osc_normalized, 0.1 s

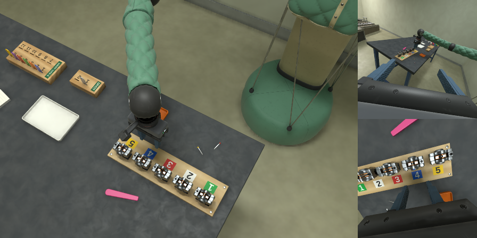R 932 -235 97, 9 1 -100, 5 -100 0, 46. L 584 354 318, 49 -85 -20, -86 -51 5, 110. Camera 1220 114 1056, -37 -29 -88, -56 83 -4

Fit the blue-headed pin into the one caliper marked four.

[-0.050, -0.003, 0.103, 0.002, -0.075, -0.001, -0.40, 0.000, -0.001, 0.000, 0.000, 0.000, 0.000, -1.00]
